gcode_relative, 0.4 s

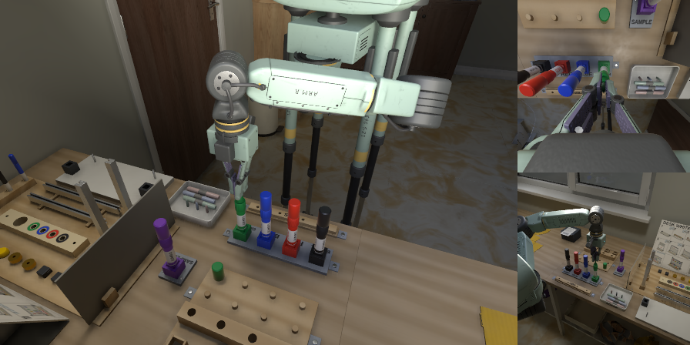R 637 26 918, 0 0 -100, 21 -98 0, 5. Base. Camera 1020 357 1355, -64 -46 -62, -57 82 -2

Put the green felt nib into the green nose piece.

G91 G1 X-0.2 Y-0.5 Z-19.4 A0.0 B0.0 C0.0 S0.3
